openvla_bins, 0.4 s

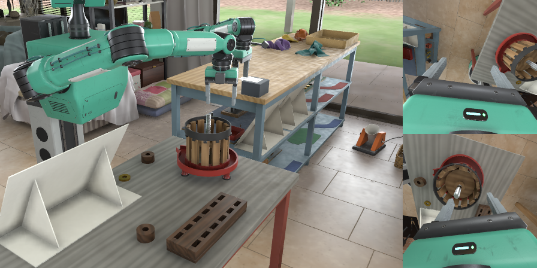R 70 -119 1438, 0 91 41, 98 8 -16, 80. L 164 -236 1664, -2 92 40, -44 35 -83, 110. Base. Camera 768, 2 -91 -41

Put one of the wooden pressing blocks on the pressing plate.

58 127 149 129 129 130 186 128 128 128 128 128 128 255 128 128 128
